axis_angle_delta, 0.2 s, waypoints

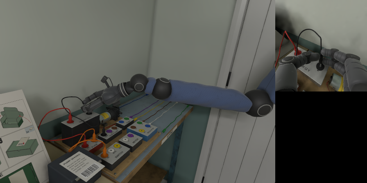R 1063 -147 957, 86 6 -50, 7 -100 0, 4, tips 0 -15 158, 15 9 160, -15 14 160. Base. Camera 742 553 1304, 13 -94 -33, -98 -16 8

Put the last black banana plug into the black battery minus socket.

position: 0.1 0.0 -0.4; gripper: 0.0; thumb: 0.0 0.6 -0.3; index: 0.0 -0.5 -0.3; middle: 0.0 -0.5 -0.2
base: 0.0 0.0 0.0
